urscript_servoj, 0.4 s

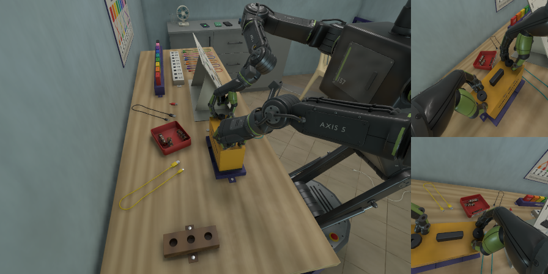R joints 102 30 -104 113 57 -81 125, 509 -68 139, 13 26 -96, 86 -51 -2, 33, tips 15 23 124, 23 71 125, 7 71 125, -10 42 60, -22 40 54. L joints 108 41 -114 103 89 -35 44, 511 71 139, -13 -26 -96, -89 46 0, 32, tips 15 -23 124, 24 -70 126, 6 -71 125, -10 -40 59, -22 -41 54. Torso joints 369. Base. Camera 671 503 566, -13 -73 -67, -98 18 0
servoj([1.7813, 0.5233, -1.8233, 1.9720, 0.9871, -1.4070, 2.1815]) # right
rq_move(167) # right
set_thumb([0.015, 0.023, 0.124]) # right
set_index([0.023, 0.071, 0.125]) # right
set_middle([0.007, 0.071, 0.125]) # right
set_ring([-0.010, 0.042, 0.060]) # right
set_little([-0.022, 0.040, 0.054]) # right
servoj([1.8790, 0.7132, -1.9976, 1.8064, 1.5558, -0.6181, 0.7656]) # left
rq_move(170) # left
set_thumb([0.015, -0.023, 0.124]) # left
set_index([0.024, -0.070, 0.126]) # left
set_middle([0.006, -0.071, 0.125]) # left
set_ring([-0.010, -0.040, 0.059]) # left
set_little([-0.022, -0.041, 0.054]) # left
set_torso([0.369])
set_base([0.000, 0.000, 0.0000])

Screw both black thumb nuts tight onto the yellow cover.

servoj([1.8053, 0.7208, -1.8813, 1.9179, 1.1773, -0.8346, 1.3507]) # right
rq_move(166) # right
set_index([0.023, 0.070, 0.125]) # right
set_middle([0.006, 0.073, 0.126]) # right
set_ring([-0.010, 0.040, 0.065]) # right
set_little([-0.021, 0.039, 0.058]) # right
servoj([1.9101, 0.6453, -2.0013, 1.9795, 1.0336, -0.9361, 1.7467]) # left
set_thumb([0.015, -0.024, 0.124]) # left
set_index([0.024, -0.070, 0.125]) # left
set_ring([-0.010, -0.042, 0.064]) # left
set_little([-0.021, -0.039, 0.059]) # left
set_base([0.000, 0.000, -0.0003])
